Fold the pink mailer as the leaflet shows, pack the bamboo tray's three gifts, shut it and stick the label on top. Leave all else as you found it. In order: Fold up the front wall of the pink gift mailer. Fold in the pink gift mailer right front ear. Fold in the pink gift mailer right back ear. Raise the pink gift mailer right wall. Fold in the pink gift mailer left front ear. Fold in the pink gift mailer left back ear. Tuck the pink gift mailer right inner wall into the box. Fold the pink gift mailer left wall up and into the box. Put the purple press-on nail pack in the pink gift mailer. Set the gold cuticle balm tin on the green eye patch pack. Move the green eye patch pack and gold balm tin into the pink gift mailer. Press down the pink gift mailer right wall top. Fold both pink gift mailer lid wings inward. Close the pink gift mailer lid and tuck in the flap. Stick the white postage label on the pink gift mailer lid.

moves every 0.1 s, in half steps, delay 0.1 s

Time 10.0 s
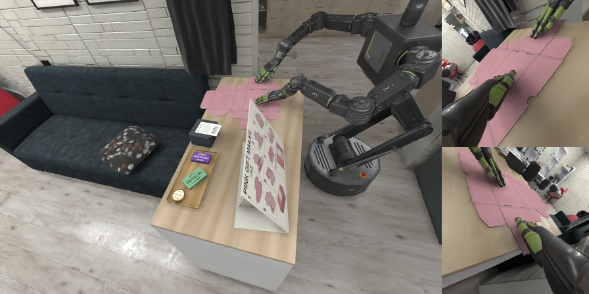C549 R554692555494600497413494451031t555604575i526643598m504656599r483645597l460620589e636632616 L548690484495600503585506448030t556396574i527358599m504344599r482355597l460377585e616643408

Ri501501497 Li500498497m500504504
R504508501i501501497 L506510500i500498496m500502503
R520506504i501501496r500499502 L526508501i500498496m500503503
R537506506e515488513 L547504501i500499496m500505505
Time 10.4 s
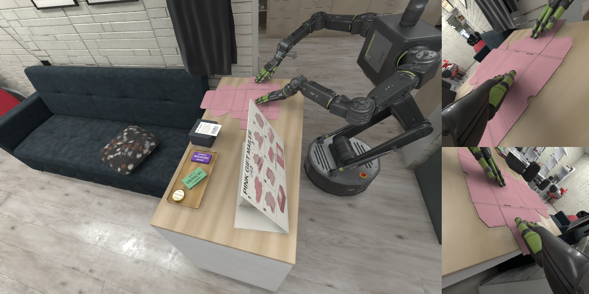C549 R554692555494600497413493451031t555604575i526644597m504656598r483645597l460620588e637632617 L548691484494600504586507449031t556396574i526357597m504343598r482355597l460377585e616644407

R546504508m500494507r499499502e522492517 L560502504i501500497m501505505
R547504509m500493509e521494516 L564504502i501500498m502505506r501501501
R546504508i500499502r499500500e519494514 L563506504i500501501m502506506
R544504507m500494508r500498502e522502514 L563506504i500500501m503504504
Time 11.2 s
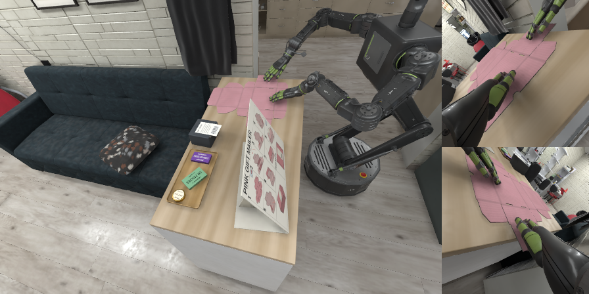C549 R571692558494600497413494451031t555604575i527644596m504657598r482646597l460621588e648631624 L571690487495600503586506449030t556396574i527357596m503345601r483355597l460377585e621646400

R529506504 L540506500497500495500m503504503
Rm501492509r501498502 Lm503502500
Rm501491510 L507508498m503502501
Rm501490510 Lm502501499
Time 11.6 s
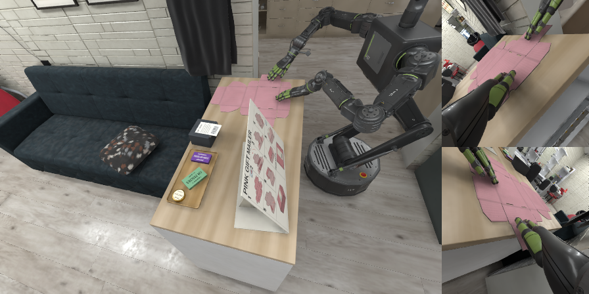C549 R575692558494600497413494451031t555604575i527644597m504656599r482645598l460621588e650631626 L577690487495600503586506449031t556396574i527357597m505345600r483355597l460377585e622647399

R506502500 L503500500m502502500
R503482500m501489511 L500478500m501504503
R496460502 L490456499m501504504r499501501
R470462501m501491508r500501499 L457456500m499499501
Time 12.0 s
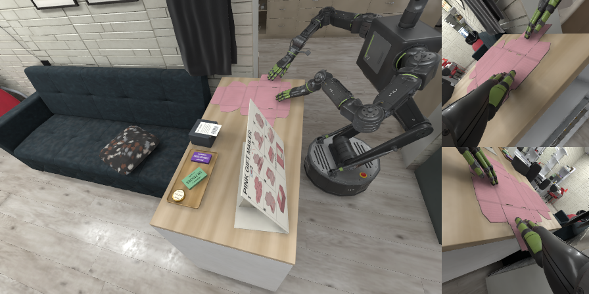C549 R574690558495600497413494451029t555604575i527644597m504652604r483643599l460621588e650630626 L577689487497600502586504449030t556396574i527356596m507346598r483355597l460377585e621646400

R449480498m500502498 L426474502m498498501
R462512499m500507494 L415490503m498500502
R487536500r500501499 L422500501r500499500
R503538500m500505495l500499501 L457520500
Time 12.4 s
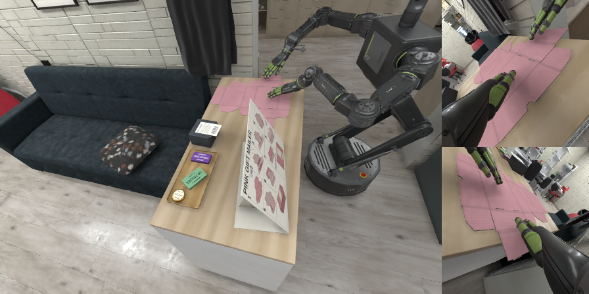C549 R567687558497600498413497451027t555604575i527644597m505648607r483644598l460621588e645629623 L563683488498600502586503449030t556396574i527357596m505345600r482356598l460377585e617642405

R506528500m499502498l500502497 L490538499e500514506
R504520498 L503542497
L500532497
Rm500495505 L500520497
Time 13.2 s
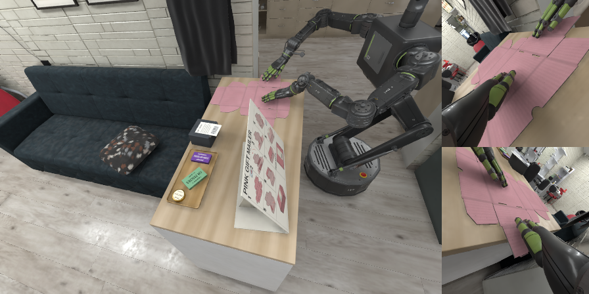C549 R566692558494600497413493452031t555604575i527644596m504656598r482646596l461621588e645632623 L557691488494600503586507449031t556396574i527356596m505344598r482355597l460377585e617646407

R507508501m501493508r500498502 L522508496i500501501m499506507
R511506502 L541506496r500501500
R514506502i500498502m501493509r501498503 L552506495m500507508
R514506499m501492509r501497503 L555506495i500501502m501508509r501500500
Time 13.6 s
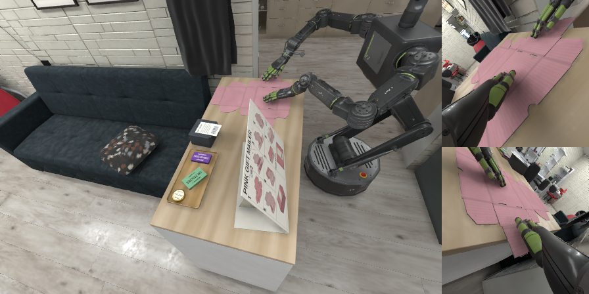C549 R566692558494600497413493451031t555604575i527644596m504656598r482645597l461621588e646632623 L561691488495600503586506449032t556396574i527356596m503343598r482355596l460377585e618646405

R514508496i500498503m501494508r501498503 L555506495m502509510r500499499
R514508496i500498503m501491510r501498503 L552506495r500501502
L535506496m503509510r500501502
Rm502490511r501498502 Li501500500m503510511
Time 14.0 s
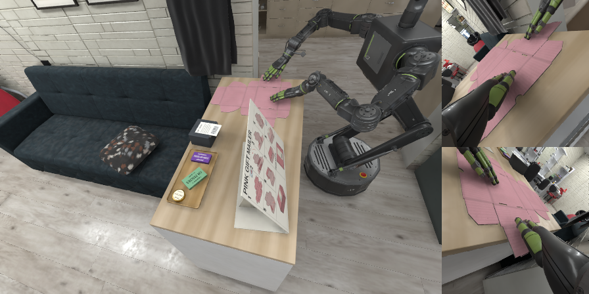C549 R568692558494600497413493452031t555604575i526644597m503656599r482645597l461621588e646632623 L571691487495600503586506449031t556396574i527356597m503344599r482354596l460377585e621647401

Ri501499501r501499501 Lm503510511
Lm503511512
R508506497m502490511r501499502 L507504498i500501501m503511512
R507486495 L502480494m503512512
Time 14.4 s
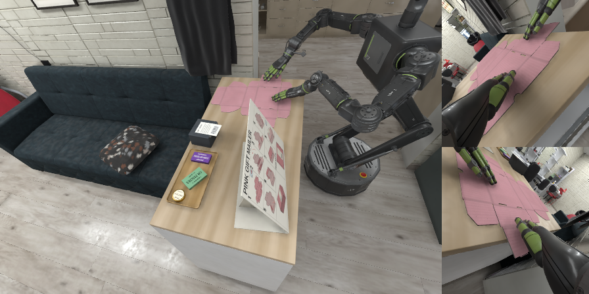C549 R568692558494600497413493452030t555604575i527643597m504655600r482645598l461621588e646632623 L572691487495600503586506449031t556396574i527356597m503345600r483355597l460377585e621648401

R505464488m503490511r501498502e488480495 L493458486i499500500m503512512e493466496
R493462465i500501499m502492508r500500499e468478482 L467462468m502508507
R483470440m501499501r499501498 L440474450m500497497
R480488435m499505495 L429484441m498492492
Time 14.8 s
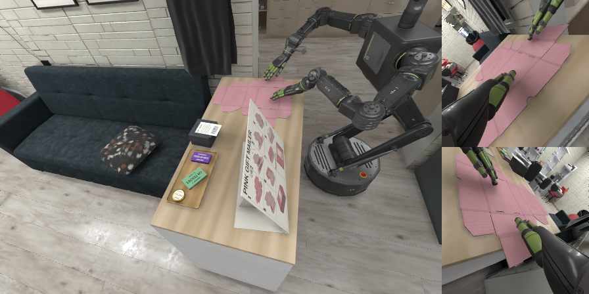C549 R567686553496600498413496452025t555604575i527643598m506645611r483643599l461621588e643629622 L567684483497600502586504449025t556396574i527356597m507357611r483355598l460377585e620643399

R482500445m498506493 L432490444m498492492e505482491
R491522471m498506493r500501499 L461518466m498495495
R499536492 L488540490
R504538501m500502498l500499501 L504546501m500499499
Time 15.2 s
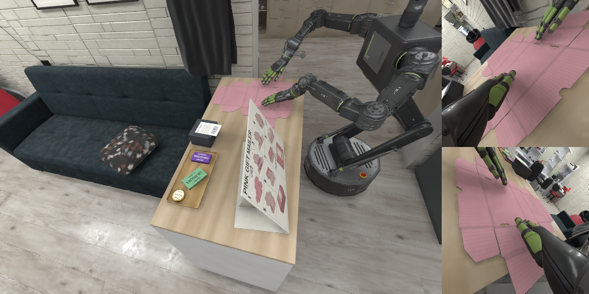C549 R564689543497600499413497451029t555604575i527643597m504652603r482645598l461621588e634629615 L555686473497600502586503449029t556396574i526356597m504348603r483355598l460377585e622641397

R503526500l499502497 L504530501
R502518501 L503520500
hold
Rm501496505 Li501499499m501502503
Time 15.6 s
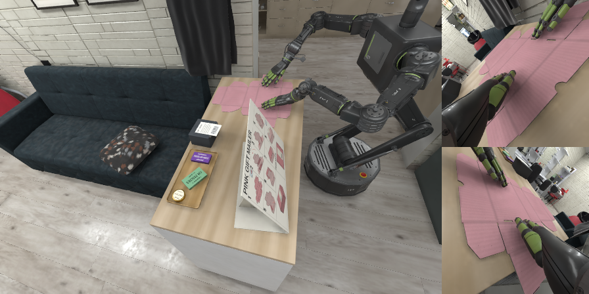C549 R564692543494600497413494452031t555604575i527644596m504657598r482646596l460620588e635632615 L555691473495600503586506449031t556396574i526356596m504344598r483355597l460377585e623645397

Ri500499500m501495506r500499502
R503510500 L506508500i501499499m501503504
R511508499i499499501m500494507 L524506497m501505506
R521506500i499500501m500494508 L544504495m502506507
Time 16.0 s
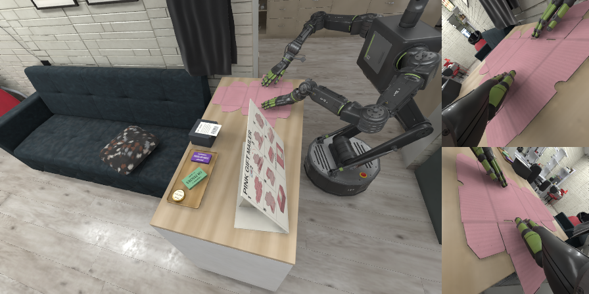C549 R564692543494600497413493452031t555604575i527644595m504657598r482646596l460621588e635632615 L556691473494600503586506449033t556396574i527355595m504343597r482354596l460377585e623645397

R524506500m501493508 L556504496i499501501r500502502
R525506498i500498502 L562504496i499500500m502507508
R524506497 L561504497m502507509r500502503
R522506496i501498502m502491510r501498501 L555506497i500502501m501507509
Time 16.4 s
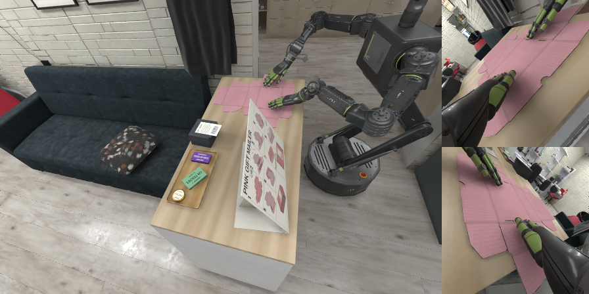C549 R567692543494600497413493452031t555604575i526644596m503656598r482646597l460621588e636632617 L566691472495600503586506449032t556396574i527355595m504344598r482355597l460377585e627645392

Rr501498501 L537506497i500501501m501509510
Ri501498502m503491510r501498501 Li500501501m501507509
Rm503490511r501499499 Lm502507508r501503503
R507510501m503490511r501500499 Lm502508509
R507506501i500500501m503490511r501500498 L506502500r501502502
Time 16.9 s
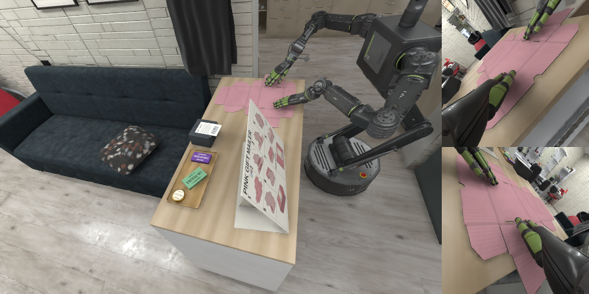C549 R569692542494600497413493452030t555604575i527642598m503655600r482644599l460621588e637632617 L572691472495600503586506449031t556396574i526356596m504344599r482355598l460377585e630645390

R506486502r501501497 L503484500r500501501
R503464508i500501500m503490510r501502495 L497462503m501509509e485472505
R488462526i500501499m502492508r500504494l500502497 L468458515m501508507r500499499
R476476540m500500499r499503496l500499501 L442468527m499499499r500499498
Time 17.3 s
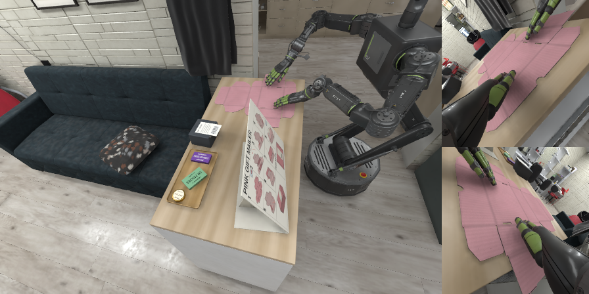C549 R568687544496600498413495452025t555604575i527643598m506646610r483644598l460621588e638629618 L570686473496600502586504449027t556396574i526356596m506353608r482357599l460377585e626642392

R482508530i500502498m498507493r499500501l500502497 L437486530m499494494
R494532510m498508492 L444502525m499493494r500499499
R501538498 L470520514m499496496
R503528497m499502497 L493534502
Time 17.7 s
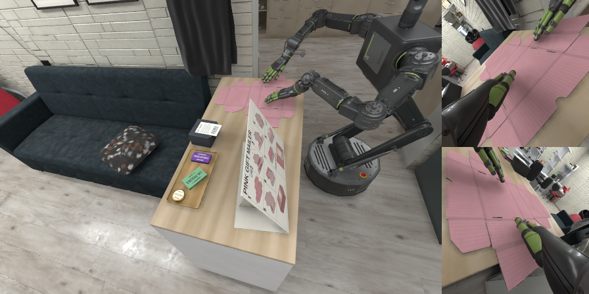C549 R565690549497600498413496451030t555604575i527645596m505653602r482645597l461620589e638631618 L557684479497600502586503449030t556396574i526356596m505347603r482355597l460377585e620642400

R504518498i500499501 L503536497
R504512498i500499501m500497504 L503530497m500500499
Ri500500499m500496506 L501520498m500504504
Ri500499500m500495506 Lm500501500
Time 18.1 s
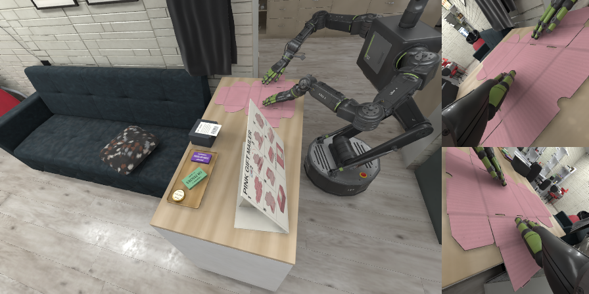C549 R565692549495600497413494452032t555604575i527645595m504657597r482646596l461621588e639632618 L557690479496600503586505449030t556396574i526356596m504346602r482355597l460377585e621645400

Ri500498502m501495506 Lm500505504
Rr501498501
Ri500500501m501494507 L505512497m501501499
R497508497i500499502m501493508 L521510494
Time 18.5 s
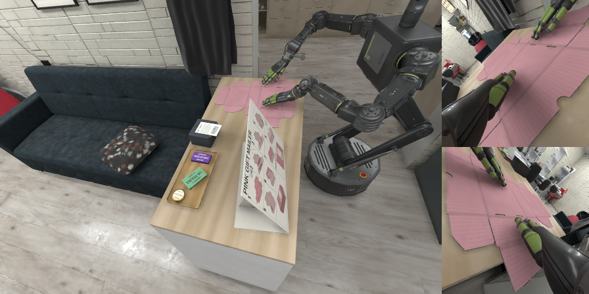C549 R565692549494600497413493452031t555604575i527644596m504657598r482646596l461621588e639632618 L557690479494600504586507449030t556396574i526356596m504347602r482355597l460377585e621646400

R491506498r500498502 L539506492m501501499
R491508495i500499501m500493508 L549502492m501502500
R494508492i499499501m499493508 L549502492m501503502
R498508493i499500500m499493508r500499502 L534502495i500501501m501503503r500501501
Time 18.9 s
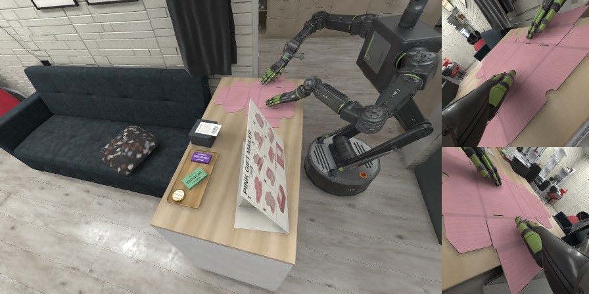C549 R563692548494600497413493451030t555604575i527643597m505655600r482644598l461621588e637633617 L565691478495600503586506449031t556396574i526356596m504344597r482354596l460377585e624646396

Rm500492509r500499502 Lm500503505
R501510498 Li501502502m500504505r500502502
Rr500501500 Lm500504505
Rr500501499 L507504498m500504505
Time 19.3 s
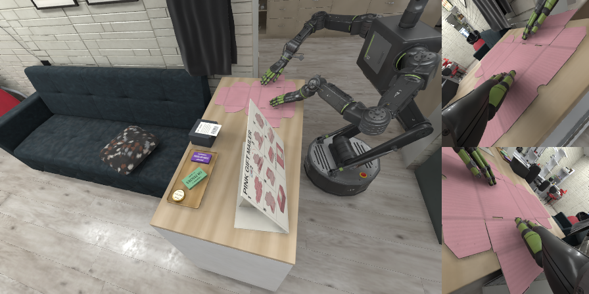C549 R562692548493600497413492452030t555604575i526644597m504654601r482644599l461621588e637633617 L567690477495600503586505449031t556396574i527357597m504345598r482355597l460377585e625646395

R498508493 L521506497m500504506
R495506488m500492508 L537506497e509494487
R495506485i501500500r500502498 L547506498m501505507
R497508485r500503496l500499501 L545506497
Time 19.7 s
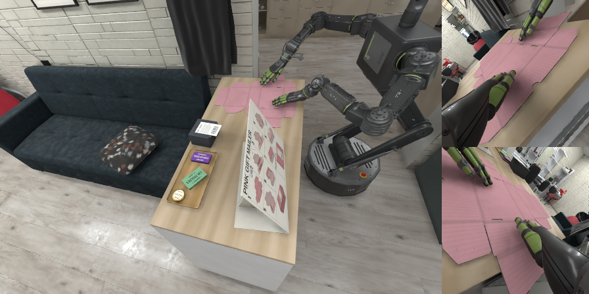C549 R561691546493600497413493452029t555604575i526644597m503652603r482642601l461621588e636632616 L572690477495600503586506449031t556396574i527357597m503344598r482355597l460377585e626646394

R499510489l499502497 L531506498i500501501
Rm503494507r500501499 Lm502507508r501501502
Rr500501499 Lm502507509
Rm504495506 Li500501502m502508509
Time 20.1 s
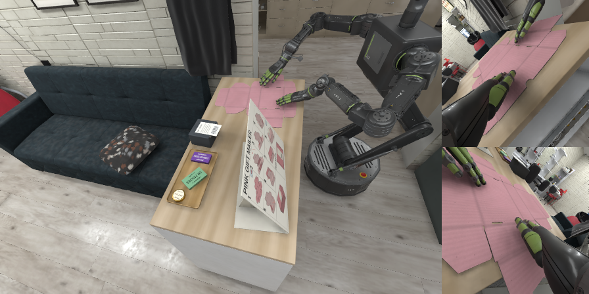C549 R560691545493600497413493452029t555604575i527644597m502652603r482644599l460620588e634633615 L577690477495600503586506449031t556396574i527357597m504344599r482355598l460377585e628646392

R505506497r500501498 L504502498m502509510r501503502
R505484497m504495505 L501482498i499501501r501503503
R508464499m504495505 L493460496i500500499m502508509r500502501
R518466510m503496504r500500499 L463458497i500499498r499498498
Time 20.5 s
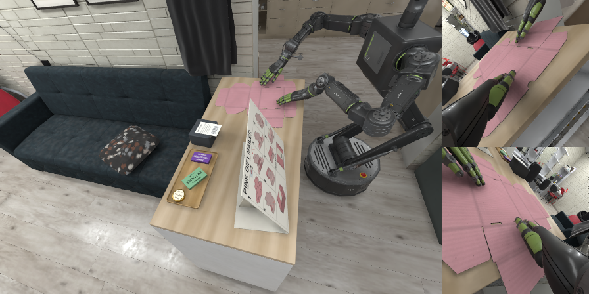C549 R560689545495600497412495452027t555604575i527644597m505649607r483642601l460621588e634632615 L576688477496600502586505449027t556396574i527358599m505350606r483358600l460377585e627645392

R529482522m499503497r500500499e523482520 L433468501m500498498r499497497
R521510518m498505495 L425486504m499495494
R508532507m498505494r500504495 L434498503m499494494
R501536498 L460520500
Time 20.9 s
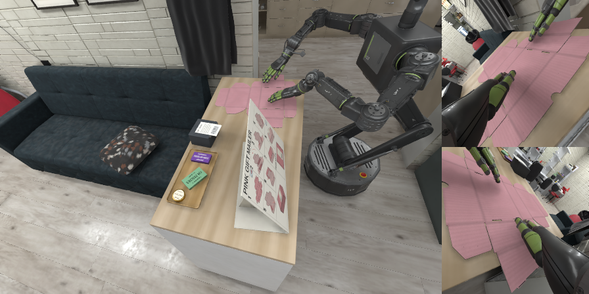C549 R564688548497600498413496451029t555604575i527644597m505652604r483640604l460621588e638629618 L562683477497600502586503449028t556396574i527357597m505349605r482355597l460377585e622642397

R503528497 L489538498e499512507
R504520498r500503496 L501540498
Rr500502497 L501530498
Ri500500499r500501497 L501518498m500504503
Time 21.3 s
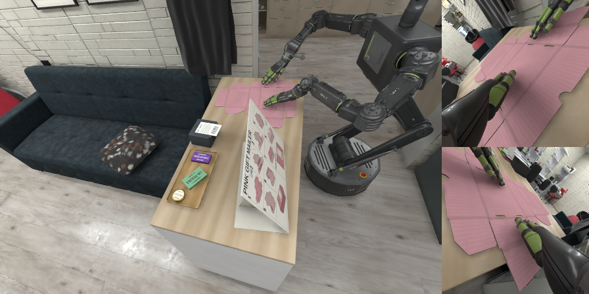C549 R564692548494600497413494452031t555604575i527644597m504656599r482644598l460621588e638632618 L559690477496600502586505449031t556396574i527357597m505344600r482355597l460377585e622645399

Rm500498503r500501497 Lm500504504
Ri499500500r500501497 L501508498498500496500m499503503
Rm500497504r500501497l500499501 Li500501501
Ri500499501m500495506r500501497l500502497 L504506498
R497506500i500499501m500494507r500500497 L520506499i500500501m500504504r500500499
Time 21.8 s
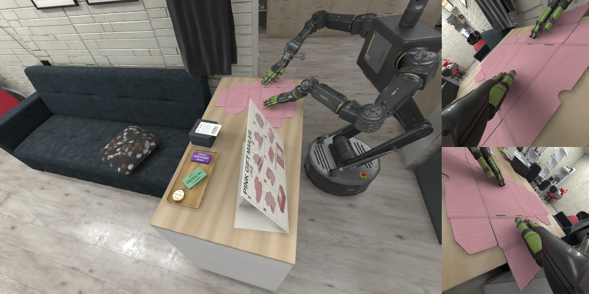C549 R564692548494600497413493452031t555604575i527644596m504656598r482645598l460620588e638632618 L559690477495600503586506449031t556396574i527357597m504344598r482355597l460377585e622645399

R494504500m500494507r500501496 L537506497m500504505
R493504499i500499501m500494508r500500497 L545504497m501504505r501501501
R496506499m499493508r500500499 L542504497m501504505
R498506499m499494507r500501501 L528504498m501505507
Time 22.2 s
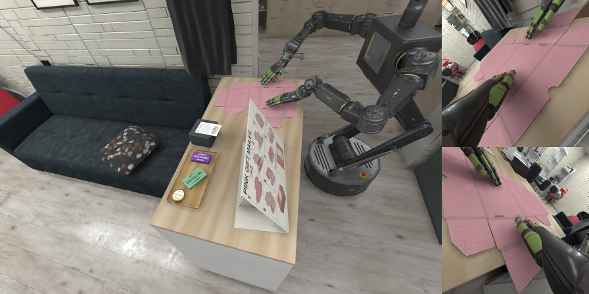C549 R563692548494600497413493451031t555604575i527643597m505656599r482645595l461621588e637632617 L564691477495600503586506449032t556396574i527356596m503343597r482354596l460377585e624646396

Rm499493508r500501501 Lm502506507
Ri500501500r500499503 Lm502507509r500502502
Rm499494507 Lm502509509
Rm498495506 L508506499i500502501m502508509
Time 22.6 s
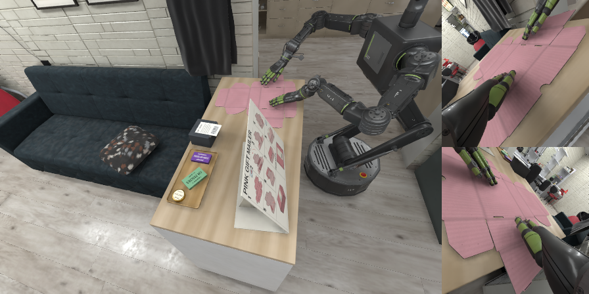C549 R562692548494600497413493451030t555604575i527643597m505655600r482646596l461621588e637632617 L567691477495600503586506449032t556396574i527356596m503343598r483355597l460377585e625646395

R499506502 L523506504r500501502
R497504503 L539508507i500500499m502509509r500502502
R496504502m498494506 L545508510i500501501m503509510r500501502
R496506502m498494506 L545506510i500500501m503510510r500501501
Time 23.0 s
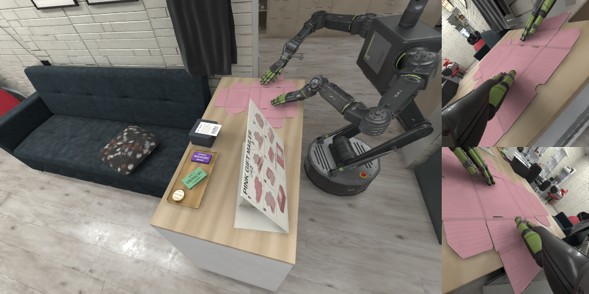C549 R562691548494600497413494451030t555604575i527644597m505655601r482645598l461621588e636631617 L572690479495600503586506449030t556396574i527357597m503345599r482356598l460377585e626647395

L530508505i500499500m503509510
Rm497493507 L514508502m503510510r501500500
Lr500501500
Lm503510511r500501501
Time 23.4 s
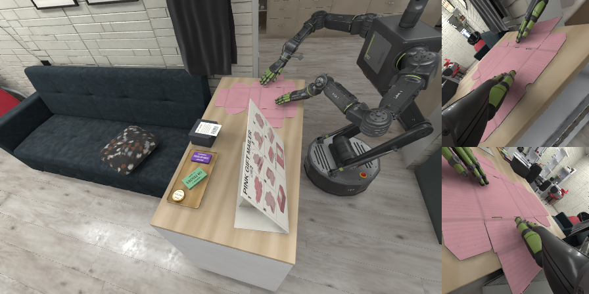C549 R561691548494600497413493451030t555604575i527644597m505654602r482645598l461621588e636631616 L576690480495600503586506449031t556396574i527356597m503345600r482355598l460377585e626647394

L507502498m504510511
L507480498
Rm496493507 L500454497m504511511r500499500e489468501
L475448483495498493500r500499499e487460500
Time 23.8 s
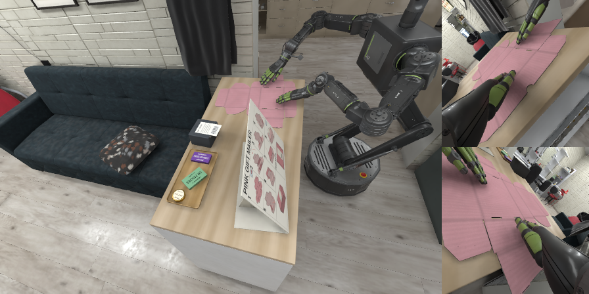C549 R561691548494600497413493451029t555604575i527644597m505653602r482645598l461621588e636631617 L576686480496600503586504449026t556396574i527356597m507354610r482356598l460377585e625644394

L448454468497494492500m498496496
L432466460497492492500m497492492
Rm496493507 L424474456495490490500m497492492
L423478455495490490500
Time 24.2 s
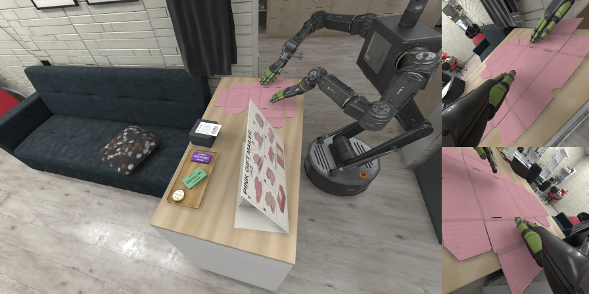C549 R561691548494600497413493451029t555604575i527644597m505653602r482645598l461621588e636631616 L564679472502600500588499453028t556396574i527356597m505350605r482355598l460377585e623639395

Rm496493507 L423478455495490493500
L423478455495490493500m500499499
L423476455495490493500
L423478455495490493500
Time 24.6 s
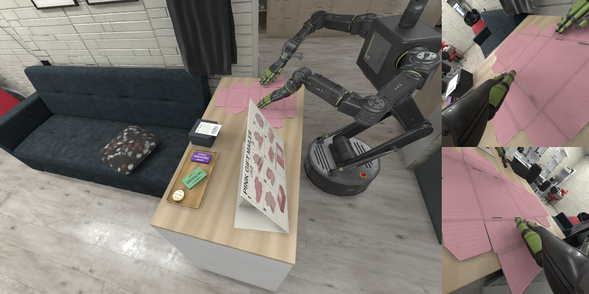C549 R561691548494600497413493451029t555604575i527644597m505653602r482645598l461621588e636631617 L547674462509600498591491460030t556396574i527356597m504347602r482355598l460377585e619636399

Rm496493508 L421478453495490493500
L421478453495490493500
Rm496493507 L428478458495490493500
Rl500499501 L456486475
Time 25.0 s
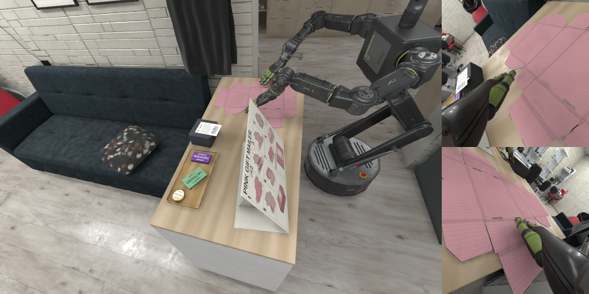C549 R561691548494600497413493451030t555604575i527644597m504653602r482645598l461621588e636631617 L531670451516599496593484467030t556396574i527356597m504346602r482355598l460377585e613631410

Rm497493507l499502497
L501498496499498502500
hold
L501500498i500501500
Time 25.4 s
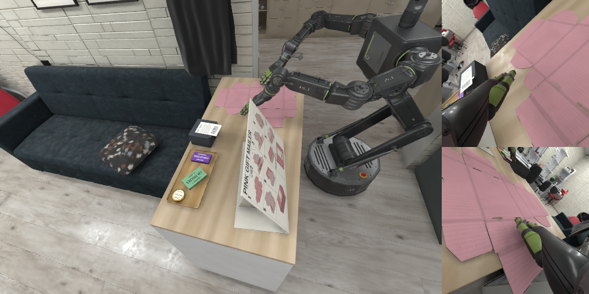C549 R561691548494600497413493451030t555604575i527644597m504653602r482645598l460620589e636631617 L527668449517598495594483469030t556396574i527356597m504346602r482355598l460377585e610629415

Lt510508504i498505505m500508508r500501501
Lt523532520i494516515m499546524r501525518l501508508
Lt514562538i490527522m500591508r504570520l506541520
Lt480585545i491527518m502595469r507597486l515575502
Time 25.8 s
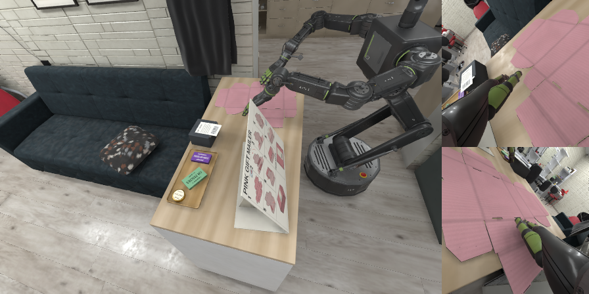C549 R561691548494600497413493451030t555604575i527644597m504654602r482645598l460621588e636631617 L527669449516599495594483469026t577425593i521371611m503397625r484385617l462390596e610629415

Rm498493508 Lt442586530i495520511m503560450r506575452l517572468
Li498513506m502519463r504533451l505541459
Lt471527500l506509471
Lt491511497r500500492l504500493
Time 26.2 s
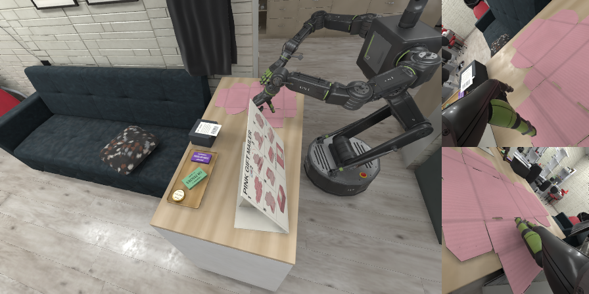C549 R561691548494600497413493451030t555604575i527644597m504654602r482645598l460621588e636631617 L527669449516599495594483469066t523506625i515394624m506456576r490460570l477461566e610629415

L500502500t494495500i500505501l502500496
L500520497t494487500i500511501
Rm498493507 L501538493t496488501i500509501e501512496
L501544490t499494502i500508502m500500499r500500499l500500499
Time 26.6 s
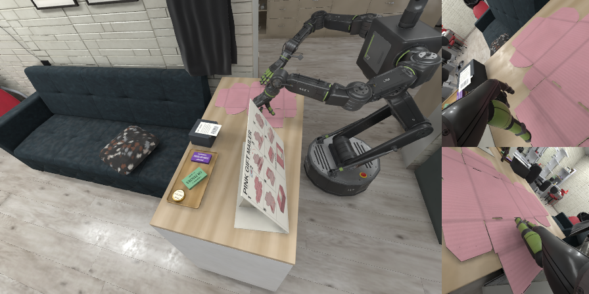C549 R561691548494600497413493451030t555604575i527644597m504654602r482645598l460621588e636631617 L527673448517598495594483469055t515500624i515405625m506456575r490460566l479461560e610631415

L501540493t500504500i500505500r500500501
Rm497494506 L503534497t500501500i500503500r500500501
L507522498t500494501i500513500m500500498r500500499l501499498
L521512497t500500499i500500499m500500501r500499500l501500500
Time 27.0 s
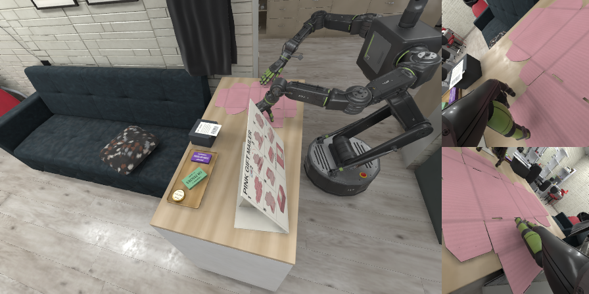C549 R561691548494600497413493451030t555604575i527644597m504653602r482645598l460621588e636631617 L527680447516599495594483469053t515500625i515409626m506456574r490460566l478461559e611633414

L535508493i500499500m500500501r501500500
L540506490t500505498r500500501l500500501
L543506490t500500499
Rm498493507 L543506490t500497500i501507501
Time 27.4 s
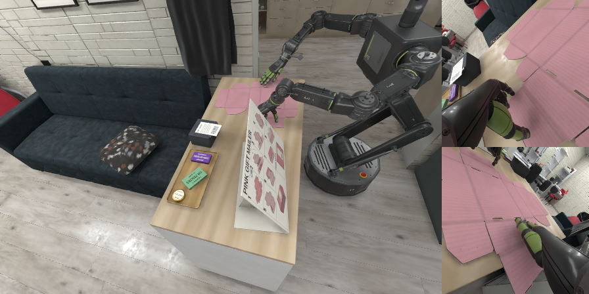C549 R561691548494600497413494451030t555604575i527644597m504654601r482645598l460621588e636631617 L533680446515599495594485469055t515501625i514405625m506456574r490460566l479461559e614635407

L542506491t500484501i501520501m500500497r500500498l500500498
Rm499492508l500502497 L542506491t501473499i502531498r500500497
L540506490t501474498i502530497m500500497r500500497l501500497
L525504493t500511499i500486499m500500502r500500502l500500502
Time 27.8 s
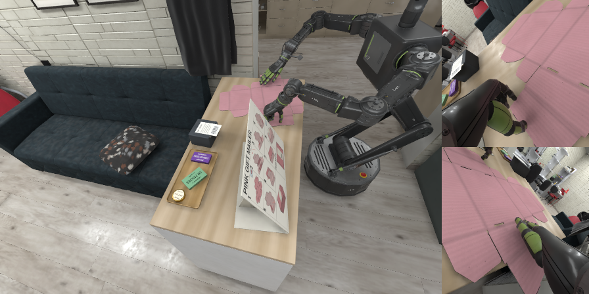C549 R561691548495600497413494451030t555604575i527644597m503654601r482645598l461621588e636631616 L541681445515599495594484469023t516480625i516428625m506456572r490460564l479461558e619636399

Rm500492509 Lt499521500i499472501m500500502r500500502l500500502
Rm500491509 L503498500i499468499m500500502r500500502
Li500476497m500500501
R504502501m501491509 L500502500i500483497
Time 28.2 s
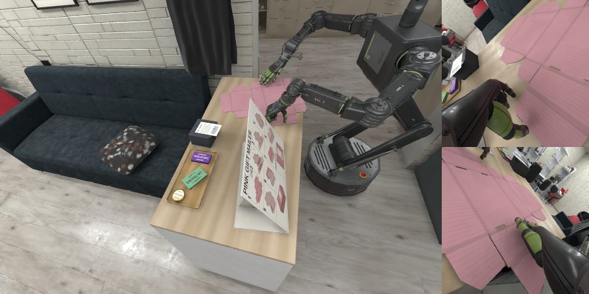C549 R561691548495600497413494451030t555604575i527644597m503654601r482645598l461620588e636631616 L544680444515599495594484469051t515496624i515405624m506456574r490460566l478461559e621637397

R507478501 L502480501500502497500e496482502
R511450499m501491509 L505454507500508500500i500496500
R528426492501504498500m501495505 L513438519500524503500i500508502
R544416485500504503500m501504497 L522440532502540507500i500512502
